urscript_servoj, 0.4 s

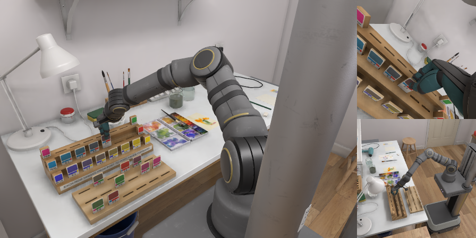R joints 34 62 52 86 -98 33 68, 640 26 107, 6 0 -100, 100 -5 6, 0, tips 13 32 104, 18 44 106, 3 45 105. Torso joints 563. Base. Camera -129 366 634, 64 -59 -49, -67 -75 2
servoj([0.5866, 1.0791, 0.9144, 1.5085, -1.7095, 0.5710, 1.1830])
rq_move(255)
set_thumb([0.013, 0.032, 0.104])
set_index([0.018, 0.044, 0.106])
set_middle([0.003, 0.045, 0.105])
set_torso([0.563])
set_base([0.000, 0.000, 0.0000])

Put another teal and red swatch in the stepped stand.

servoj([0.5738, 1.0989, 0.8924, 1.5020, -1.7460, 0.5574, 1.2178])
set_thumb([0.014, 0.042, 0.100])
set_index([0.017, 0.036, 0.102])
set_middle([0.003, 0.042, 0.104])
set_base([0.000, 0.000, -0.0006])
